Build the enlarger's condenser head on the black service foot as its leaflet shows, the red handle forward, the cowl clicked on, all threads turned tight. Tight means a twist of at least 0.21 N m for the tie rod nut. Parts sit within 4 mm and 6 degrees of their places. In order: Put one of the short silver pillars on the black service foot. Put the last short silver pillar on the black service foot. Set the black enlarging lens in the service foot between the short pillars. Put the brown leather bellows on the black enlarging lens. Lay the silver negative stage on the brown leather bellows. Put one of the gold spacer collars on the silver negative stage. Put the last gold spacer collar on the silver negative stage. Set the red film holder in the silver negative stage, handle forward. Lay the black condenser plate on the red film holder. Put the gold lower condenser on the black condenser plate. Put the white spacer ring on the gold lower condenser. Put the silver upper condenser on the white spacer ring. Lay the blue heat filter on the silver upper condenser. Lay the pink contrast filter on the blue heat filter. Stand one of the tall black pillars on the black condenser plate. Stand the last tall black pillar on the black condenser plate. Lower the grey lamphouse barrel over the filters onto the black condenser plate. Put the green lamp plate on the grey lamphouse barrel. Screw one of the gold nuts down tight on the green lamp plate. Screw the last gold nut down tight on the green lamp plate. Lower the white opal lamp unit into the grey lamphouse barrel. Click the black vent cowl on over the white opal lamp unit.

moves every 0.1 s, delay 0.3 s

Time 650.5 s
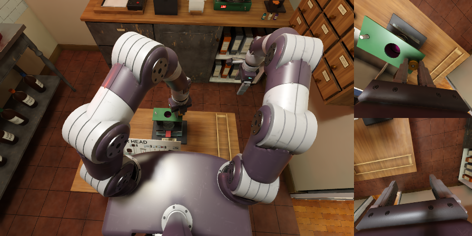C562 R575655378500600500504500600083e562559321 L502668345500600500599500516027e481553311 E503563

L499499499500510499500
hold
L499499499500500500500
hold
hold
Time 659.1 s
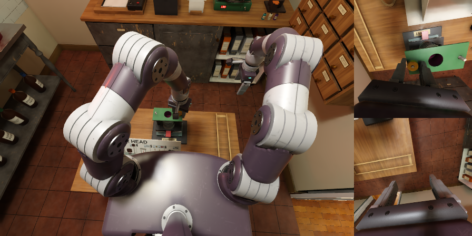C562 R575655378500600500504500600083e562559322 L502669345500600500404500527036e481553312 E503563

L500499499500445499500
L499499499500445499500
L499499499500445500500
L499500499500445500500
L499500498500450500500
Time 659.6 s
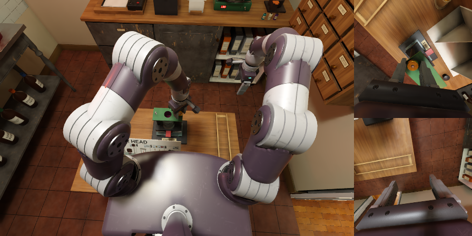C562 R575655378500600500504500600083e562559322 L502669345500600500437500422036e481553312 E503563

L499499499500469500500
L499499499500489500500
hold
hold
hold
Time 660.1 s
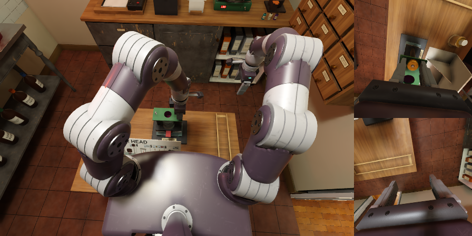C562 R575655378500600500504500600083e562559322 L502669345500600500502500400036e481553312 E503563

hold
L500499499500522500464
L500499499500544500500
L499499499500550499500
L499499499500550499500
L499499499501551500500
L499500499501551500500
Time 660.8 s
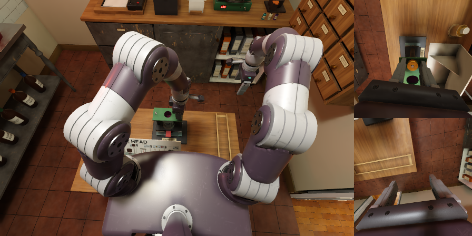C562 R575655378500600500504500600083e562559322 L502669345500600500461500408036e481553312 E503563

L499500499500550500500
L499500499500550500500
L499500499501551500500
L499500499501551500500
L499500499500551500500
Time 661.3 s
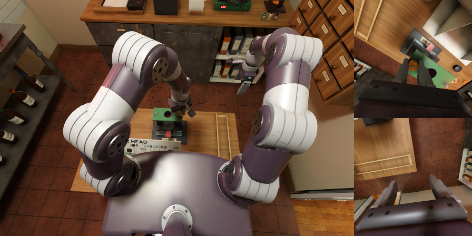C562 R575655378500600500504500600083e562559322 L502669345500600500402500480026e481553312 E503563

L499500499500551500500
L499500499501551500500
L499500499501549500500
L499500499500544500500
L499500498500538500500
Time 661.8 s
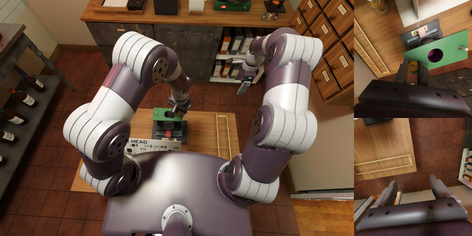C562 R575655378500600500504500600083e562559322 L502669345500600500429501570026e481553312 E503563

L500500498501535500500
L500500498501534500500
L500499498500534500500
L500499498500534500500
L499499498501534500500
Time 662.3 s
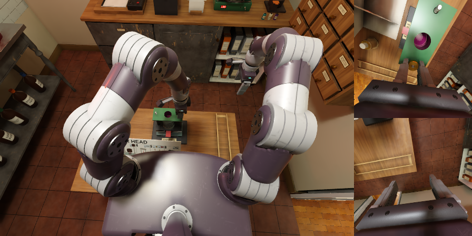C562 R575655378500600500504500600083e562559321 L502669345500600500492500600026e481553312 E503563

L499499498501533500500
L499499498500534500500
L499499498500534500500
L499499498500531500500
L499499498500527500500
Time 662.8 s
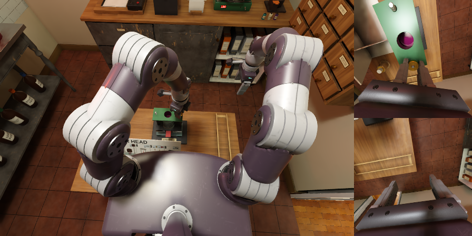C562 R575655378500600500504500600083e562559321 L502669345500600500554500584026e481553312 E503563

L499499498500519500500
L499499498500510500500
L499499497500504500500
hold
L499499497500501499500
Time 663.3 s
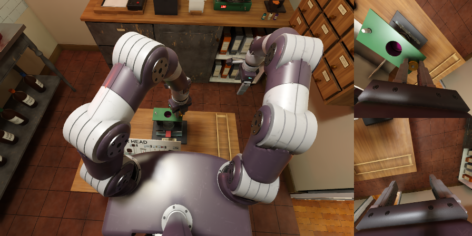C562 R575655378500600500504500600083e562559321 L502669345500600500590500544026e481553312 E503563

hold
L499499498500500500500
hold
hold
L499499498500506500500
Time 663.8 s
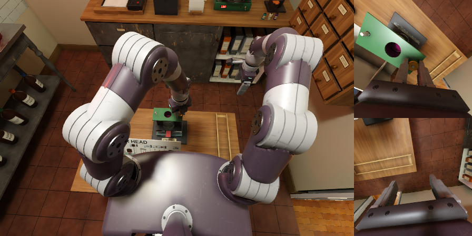C562 R575655378500600500504500600083e562559321 L502669345500600500591500542026e481553312 E503563

L499499498500511500500
hold
L499499498500503500500
hold
hold
L499499498500509500500
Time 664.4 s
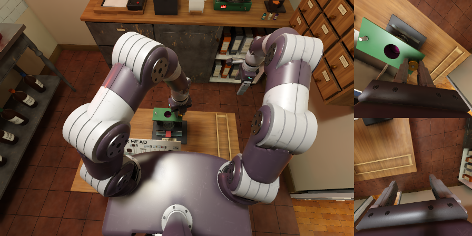C562 R575655378500600500504500600083e562559321 L502669345500600500594500533026e481553312 E503563

L499499498500516500500
L499499498500515500500
L499499498500510500500
L499499498500505500500
hold
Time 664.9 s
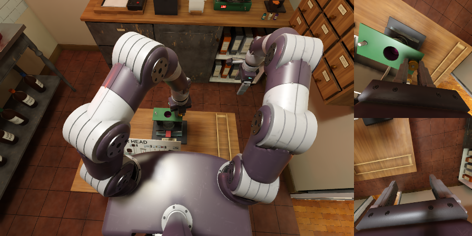C562 R575655378500600500504500600083e562559321 L502669345500600500598500521026e481553312 E503563

hold
L499499498500501500522
hold
L499499499
hold
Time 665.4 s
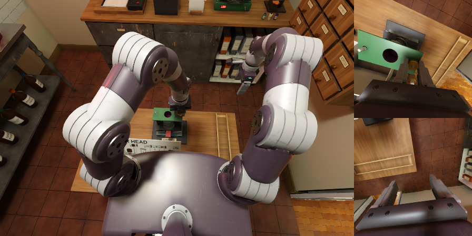C562 R575655378500600500504500600083e562559321 L502669345500600500599500513026e481553312 E503563

hold
hold
hold
L498486499500495500500
L494472499500488500500
L484464499500482500500
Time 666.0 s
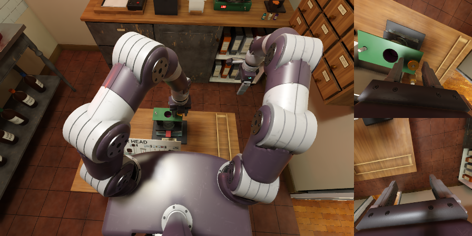C562 R575655378500600500504500600083e562559322 L502669345500600500599500512048e481553312 E503563

L472464501500478500500
L460477502500476500500
L451493502499475500500
L448505503499473501500
L449513503500472501500
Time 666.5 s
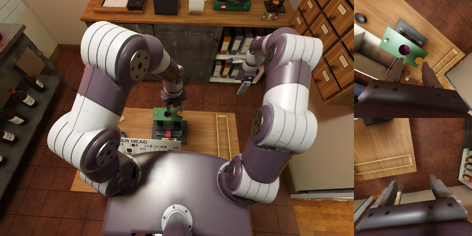C562 R575655378500600500504500600083e562559322 L491653346501600501589499545048e471542305 E503563

L451517502500472501500
L452519502500471501500
L452520502500471501500
L452519502500471501500
L454519502500471502500
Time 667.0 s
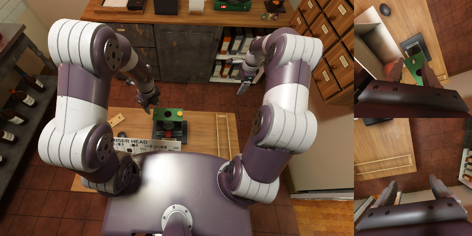C562 R576655378500600500504500600083e562559322 L466659347501600500559499581048e461543307 E503563

L454519502500471502500
L454519502501471501500
L455519502501471501500
L455518501500471501500
L455518502500471501500
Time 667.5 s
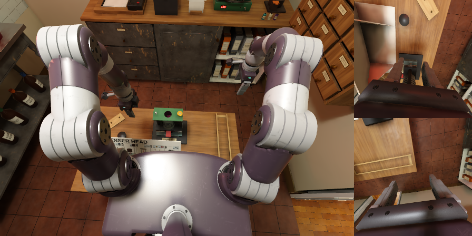C562 R576655378500600500504500600083e563559322 L441670349501600500508500600048e447550315 E503563

L455518502500471502500
L454518502500471502500
L454519502500471501500
L453520502500471501500
L453519502500471501500
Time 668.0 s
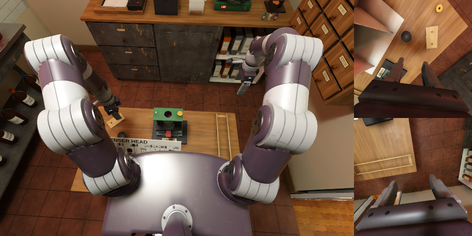C562 R576655378500600500504500600083e563559322 L415681350501600500450500587048e428562321 E503563

L453520502501471501500
L453522502501472501500
L454525502500472501500
L457528503500473501500
L460532502500475502500
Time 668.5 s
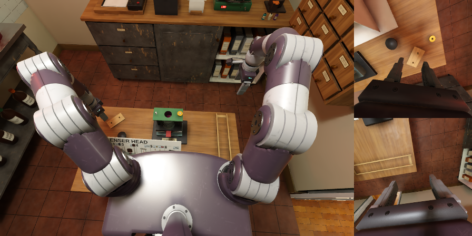C562 R576655378500600500504500600083e563559322 L389693352501600500412501548048e412576322 E503563

L467536501500476502500
L475539501501478501500
L484534500501482501500
L493526500501487501500
L498514499
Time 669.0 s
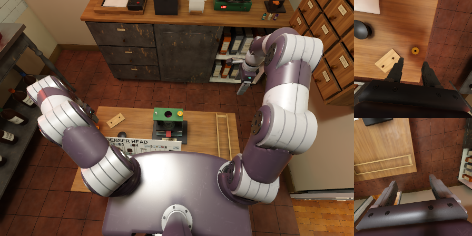C562 R576655378500600500504500600083e563559321 L370712353501600499400501503048e401600322 E503563

hold
hold
L501499499500499501500
hold
hold
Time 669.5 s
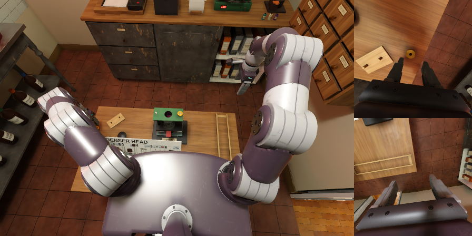C562 R576655378500600500504500600083e563559321 L368719353501600500400501492048e399608322 E503563

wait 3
L502498499
hold
L501499499
hold
hold
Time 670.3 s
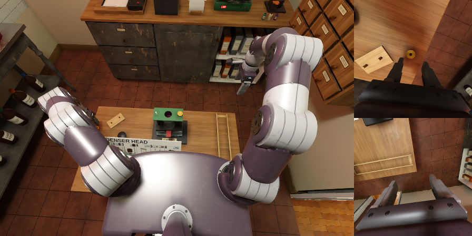C562 R576655378500600500504500600083e563559322 L368719353500600500400500491048e400607322 E503563

L505503494
L508509490500501500500
L506514492
L503518496
L501518498
L501515499
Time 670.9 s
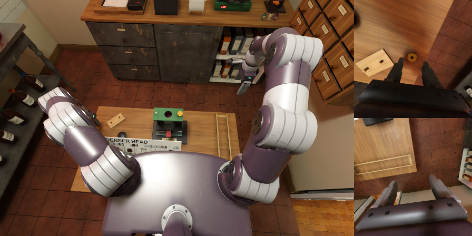C562 R576655378500600500504500600083e563559322 L370722351500600500400500491048e400608321 E503563

L501508499
hold
hold
L501498499501500500460
L500499499501500500460
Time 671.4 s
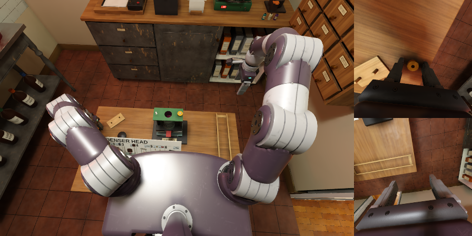C562 R576655378500600500504500600083e563559321 L370730350500600500400500492048e400616321 E503563

L500499499500500500460
hold
L501497500
L503487499500497500500
L508475498500493500500
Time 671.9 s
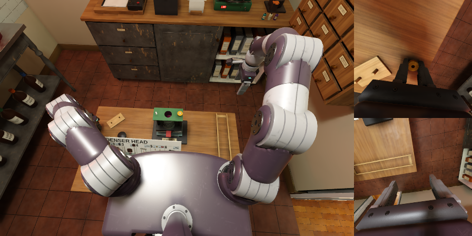C562 R576655378500600500504500600083e563559322 L370730350500600500400500492027e400616321 E503563

L520466497500486500500
L532463496500480500500
L540464496500476499500
L544466495499473499500
L545467495499472499500
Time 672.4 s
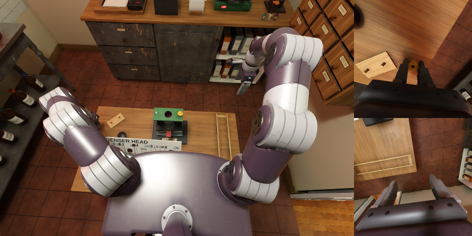C562 R576655378500600500504500600083e563559321 L374721350499600501402500480027e402605322 E503563

L545468495500471498500
L544470495500471498500
L543471495500471499500
L543471495500470499500
L543471494499470499500
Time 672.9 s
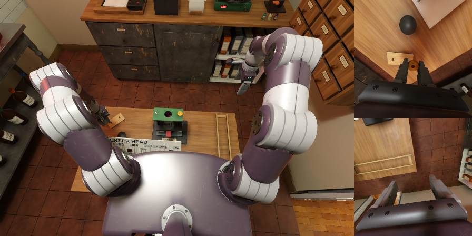C562 R576655378500600500504500600083e563559321 L397703348499600501424500435027e414581324 E503563

L543471495499470498500
L543472495500471498500
L543472495500471499500
L543471495500470499500
L544471495500470499500
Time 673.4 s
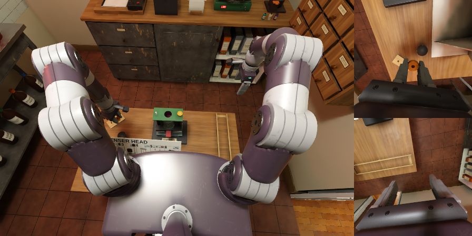C562 R576655378500600500504500600083e563559322 L420687346499600500471500404027e430564322 E503563

L545470495500471499500
L545470494499471498500
L546471494499472498500
L546475495500474499500
L545479495500476499500
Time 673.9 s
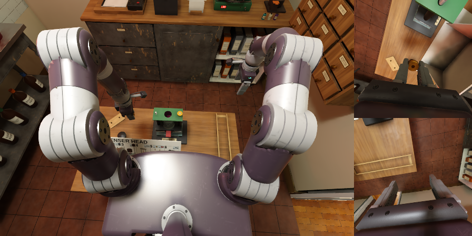C562 R576655378500600500504500600083e563559322 L443671344499600501526501403027e448550314 E503563

L536490495499481498500
L524501497500487498500
L512504499500493499500
hold
hold
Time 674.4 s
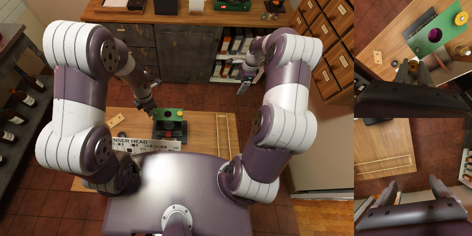C562 R575655378500600500504500600083e562559322 L468660342499600500568500427027e461543307 E503563

hold
hold
hold
hold
L499500499
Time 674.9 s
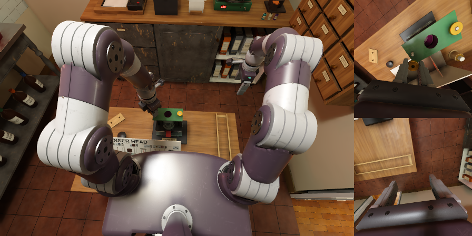C562 R576655378500600500504500600083e563559322 L470661342500600500571500429027e462544307 E503563

hold
L499499499
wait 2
L504501505
L507502511
L506503509
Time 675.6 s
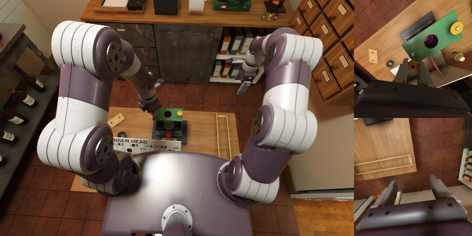C562 R576655378500600500504500600083e562559322 L469661342500600500571500429027e462544307 E503563

L503505504
L500506500
L499506499
L500506499
L500507499
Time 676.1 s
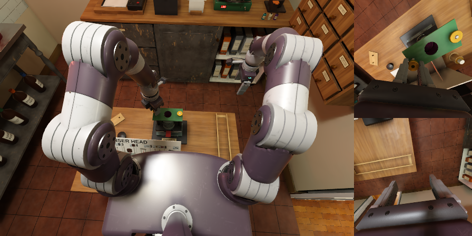C562 R575655378500600500504500600083e562559321 L472664346500600500571500429027e464546310 E503563

L499507499
L499506499
L500503499
hold
hold
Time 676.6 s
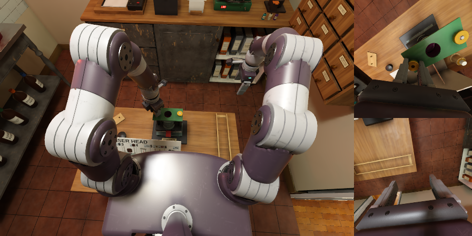C562 R576655378500600500504500600083e562559322 L472668346500600500571500429027e464549313 E503563

L500500500501524499500
L500500500501547499500
L500500500501554500500
L500500499501556500500
L501500499501556500500
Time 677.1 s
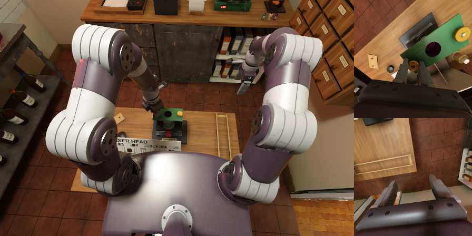C562 R576655378500600500504500600083e563559322 L472668346501600500551500414027e464549313 E503563

L501500499501555500500
L501500498501555500500
L500500498501555500500
L500500498500555500500
L500500497500555500500
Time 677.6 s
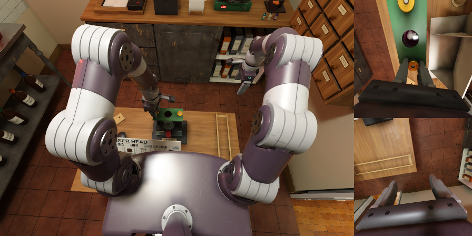C562 R576655378500600500504500600083e563559322 L472668346501600500460500408027e464549313 E503563

L500500497500556500500
L500500497500555501500
L499500497500555501500
L499500497500555500500
L499500497500555500500
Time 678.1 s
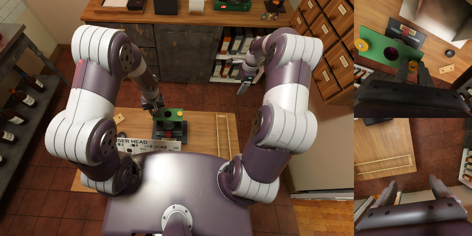C562 R576655378500600500504500600083e563559321 L472668346501600500400501490027e464549313 E503563

L498500497501555501500
L498500497501555501500
L498500498500555501500
L498500498500555501500
L498500498501556500500
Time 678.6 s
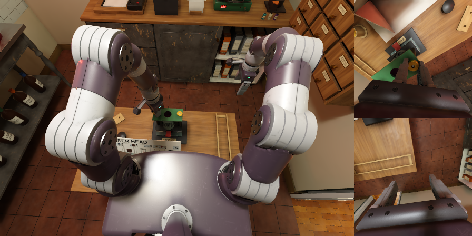C562 R575655378500600500504500600083e562559321 L472668346501600500452500588027e464549313 E503563

L498500499501556500500
L498500499501555501500
L498500499501555501500
L498500500501555500500
L498500500500555500500
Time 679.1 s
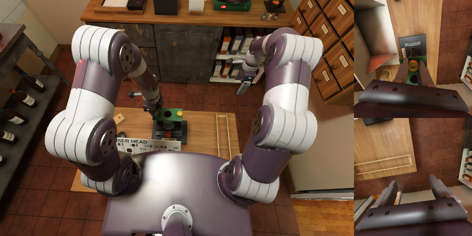C562 R575655378500600500504500600083e562559322 L472668346501600500553500585027e464549313 E503563

L498500500501551500500
L498500500501532500500
hold
L499500500
hold
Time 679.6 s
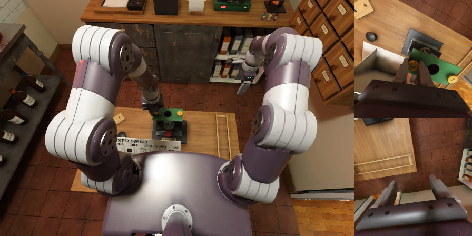C562 R575655378500600500504500600083e562559322 L472668346500600500600500503027e464549313 E503563

L499500500500496500510
L499500500500477500500
L499500500500456500500
L499499499500447500500
L499499498500445500500
